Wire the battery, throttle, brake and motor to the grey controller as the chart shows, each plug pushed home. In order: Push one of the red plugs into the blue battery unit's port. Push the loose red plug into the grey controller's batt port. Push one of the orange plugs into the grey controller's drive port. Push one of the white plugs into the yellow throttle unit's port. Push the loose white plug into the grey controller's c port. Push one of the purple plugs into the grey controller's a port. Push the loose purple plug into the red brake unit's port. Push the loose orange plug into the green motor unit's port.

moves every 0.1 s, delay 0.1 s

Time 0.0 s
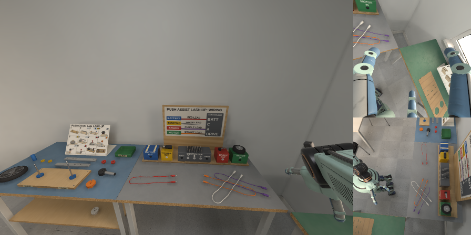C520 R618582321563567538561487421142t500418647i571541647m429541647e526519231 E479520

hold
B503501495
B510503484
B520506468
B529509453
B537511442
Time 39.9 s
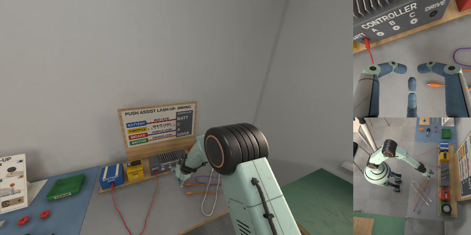C523 R507660387480589541586536464025t500479632i518510633m482510632e533539305 E481523

R530505503488482504500
R530509503489480509500
R528513504491480512500
R521519503493482513500
R512524502495485512500
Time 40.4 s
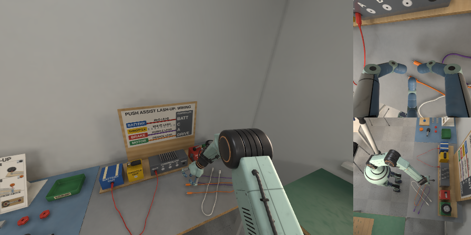C523 R520664388461591515590541486025t500479632i518510633m482510632e545548316 E481523

R505523501497491508500
R501519500498496504500
R500511500
R500505500
hold
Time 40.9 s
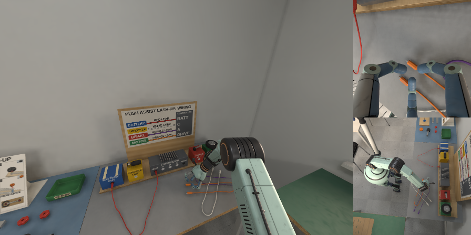C523 R523674388448585503585552497025t500479632i518510633m482510632e551560325 E481523

hold
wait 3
R499501500
R497503500499498500500
R496504500499497500500
R496504500500497500500
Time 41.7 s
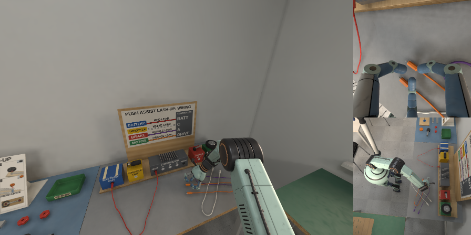C523 R522676388448586501586552498025t500479632i518510633m482510632e551561325 E481523

R496503500501498500500
R496503500500498500500
R495504500500497500500
R496504500500497500500
R497505500
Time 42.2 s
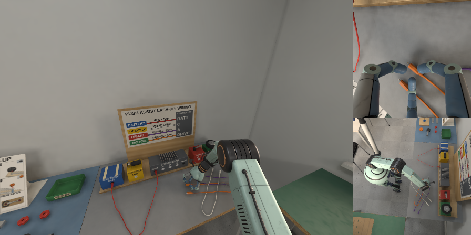C523 R520678388448586499586552502025t500479632i518510633m482510632e550563326 E481523

R499505500
R500505500
R500504500
R500503500
R500503500
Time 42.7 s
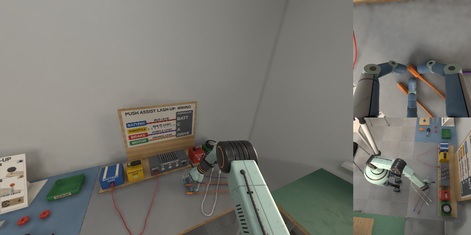C523 R519680388448586498586552503025t500479632i518510633m482510632e549565327 E481523

R500503500
R500500500
Ri500501500
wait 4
Rt500502500i498499500m501499500
Rt500505500i496498500m504498500
R500500500500500499500
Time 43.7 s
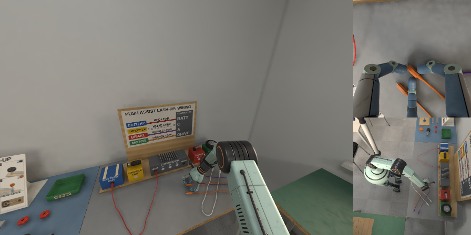C523 R519680388448586498586552503023t500481632i517510632m483510632e549565328 E481523

Rt500504500i496498500m504498500
Rt500504500i496498500m504498500
Rt500501500i496498500m504498500
Rt500498500i500501500m504498500
Rt500500499i498499498m502499498
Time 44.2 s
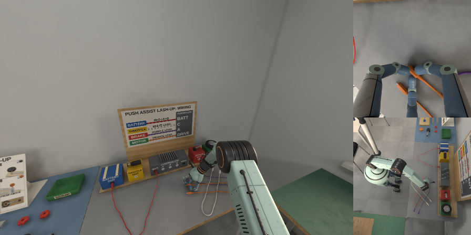C523 R520680388449586498586551503013t500486632i513507633m488507633e549565327 E481523

R500501501t500503498i495498496m504498496
Rt500504498i494497496m504498496
hold
Rt500502500m505498497
Ri494498497
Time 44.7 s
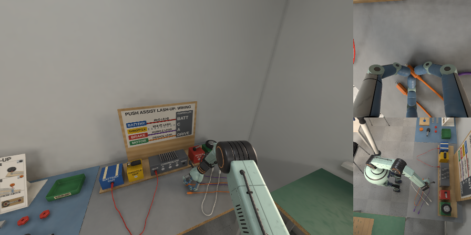C523 R520681388449586498586551503011t500488630i513506632m488506632e549566328 E481523

Ri493498496m506498496
R500497499t500503499i490496494m510496494
R500493499501500500500i490495493m510496493
R500486500502500500500m511497493
R500480501502501500500i489496493
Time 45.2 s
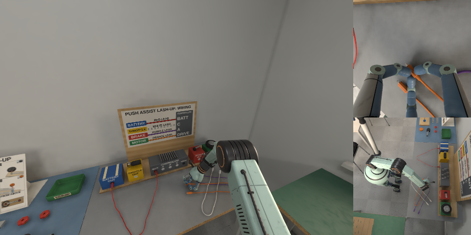C523 R520678388449586499586551503009t500489630i513506632m488505632e549564327 E481523

R501477500502506504500
R501476501502514509500
R502478503502520512500t500501500i488497492
R503480506502524514500m512498492
R503485509502526514500
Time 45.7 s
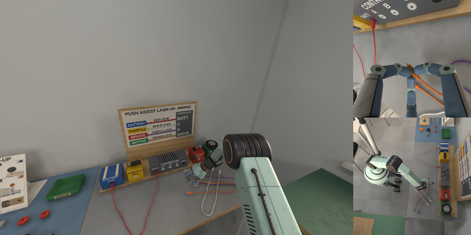C523 R520667389441580513579560489009t500490629i513506632m488505632e551554321 E481523

R504490513502527513500
R504494516502527512500t500500501i488498492
R504497518502527511500
R503500519502527509500
R502502519502526508500
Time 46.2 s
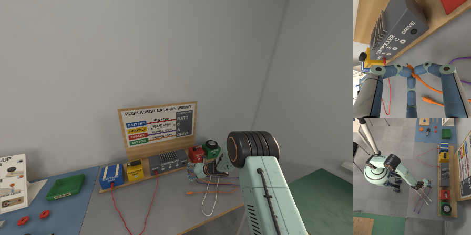C523 R522661397439564547549577458009t500490630i513506632m488505632e553551318 E481523

R500505519501525507500m512499492
R497509520500524506500
R495512520500521505500m513499492
R493513519500518504500m512498492
R493513516500511503500t500499501m511498492
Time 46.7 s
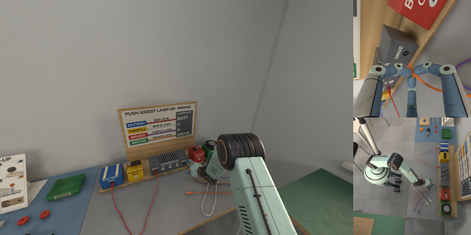C523 R522666410460557572514581443009t500490630i513506632m489506632e546554321 E481523

R494511513501505501500
R496508509
R498504505501500500500
Ri487499492
Rt500500501
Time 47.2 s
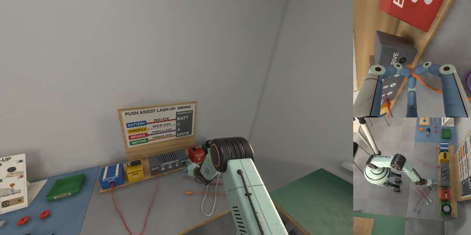C523 R520670415464555575508582443009t500489630i512506632m488506632e543560324 E481523

hold
hold
Rm512498492
hold
hold
R498500503
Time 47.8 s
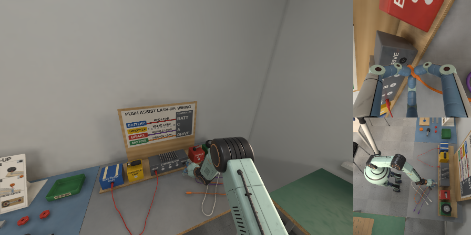C523 R520670415464555575508582444010t500489631i512506632m488506632e543560324 E481523

R497501505
R496501505
R496501505
R496501505
R497501505
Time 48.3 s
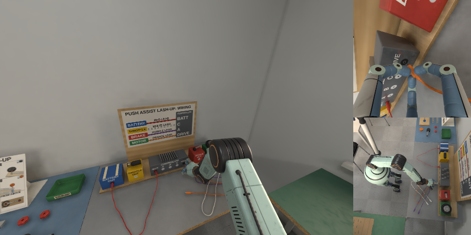C523 R518670417464555575508582444010t500489631i512506632m488506632e542561325 E481523

R497501504
R497501504
R498500504
R498500503
R499500502t500499501
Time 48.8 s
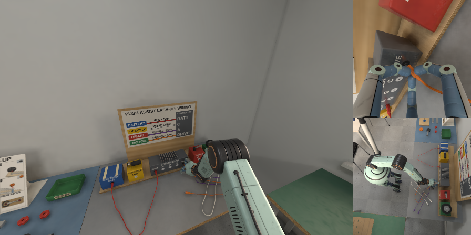C523 R517671419464555575508582443009t500489631i512506632m488506632e541563326 E481523

R499500502
Rm512498492
R500500501m512498492
Rt500504496i491495493m509495493
hold
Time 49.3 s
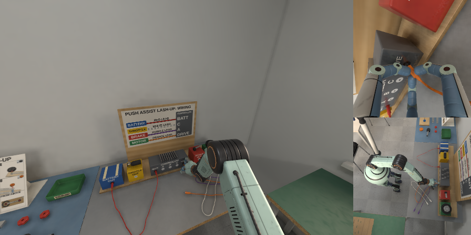C523 R516671420464555575508582443010t500488632i512507632m488507632e541563326 E481523

hold
Rt500502500i490496494
Rt500501500
Ri490497493
R499499501501500500500
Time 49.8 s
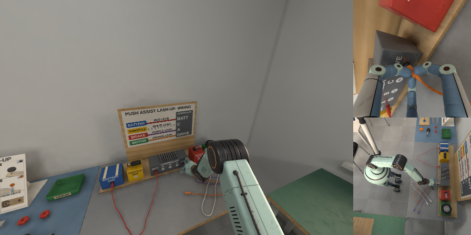C523 R516671420464555575508582443008t500490629i512505632m488506632e541563326 E481523

R499499500505501502500t500501501i489497493
R499498500510502504500m510496494
R499498500512502504500m510497493
R499497500511502504500
R499497500507501502500m511497493
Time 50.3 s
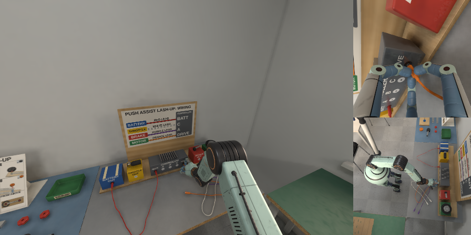C523 R516670420464545582503588453008t500490630i512506632m488506632e541566327 E481523

R499499501503500501500i489498493
hold
hold
Rt500501499i487496491m513496492
R500499502t500506496i481493486m518493486
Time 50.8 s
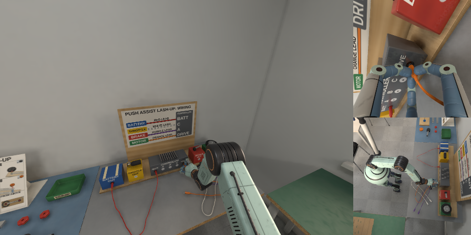C523 R516669420464539585501591459008t500491630i512506632m488506631e541568328 E481523

R500498503t500507495i480493484m519493485
R499498504
R498499506m520493484
R497499507t500506496
R497499507t500505497
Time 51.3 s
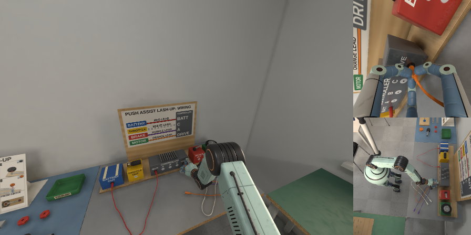C523 R516669421464539585501591459008t500492629i512506632m488506631e541568328 E481523

R497500508m519492485
R496500509t500504498
R496499510
R496499509
Rt500506496i482490486m517490486
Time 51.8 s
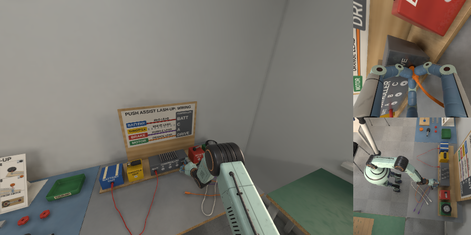C523 R515669423464539585501591458007t500492628i512507631m488507631e540569329 E481523

hold
R497499508
hold
hold
R499498501
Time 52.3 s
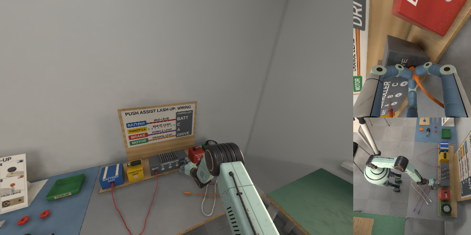C523 R515669423464539585501591458007t500493627i512507631m488508631e540569329 E481523

R501498496
R501499495
hold
Rt500507494i482491484m518491485
hold
R500499499
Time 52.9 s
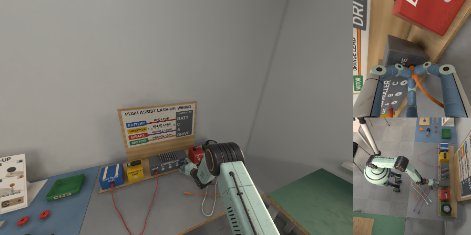C523 R516669422464538585501591459007t500492629i512506632m488506632e540568328 E481523

hold
hold
hold
R500500500
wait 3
Ri483492486m517492486
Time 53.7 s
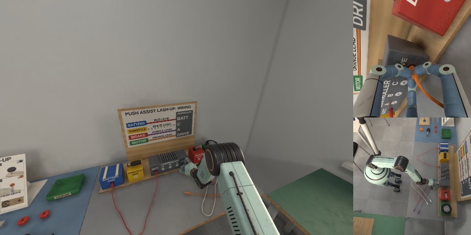C523 R515669422464539585501591459007t500492629i512506632m488506632e540568328 E481523

Rt500504497i491496494m509496494
Rt500499500i499500500m501500500
Rt500497500i502501500m498501500
Rt500495500i504502500m496502500
R500500500t500492502i506504500m494504500
Rt500492503i505504500m495504500
Rt500494503i502503500m498502500
hold
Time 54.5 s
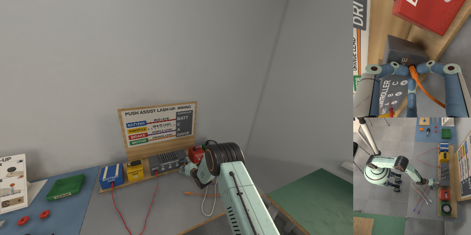C523 R515669422464538585501591459023t500482631i518510633m482510632e540568328 E481523

Rt500498501
hold
R501498498
R502496494
R503492490499500500500
R505488486498501499500
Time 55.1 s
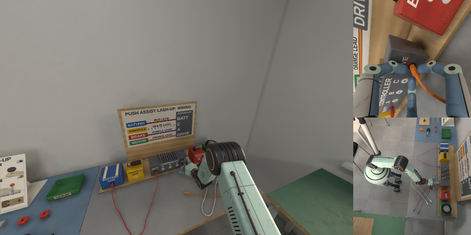C523 R516668421464539585501591459025t500480632i518510633m482510632e541567328 E481523

R507485480497501499500
R510481473495502500500
R521482474491505500500
R536487480487508499500
R547492490485511498500
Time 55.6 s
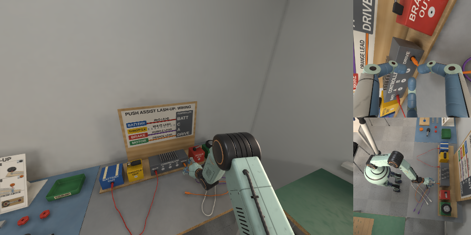C523 R524659408469548582499586449025t500480632i518511633m482510632e543553320 E481523

R552497499484514498500
R553500504484516498500
R555501507484517497500
R555503508485518496500
R554504509486519496500
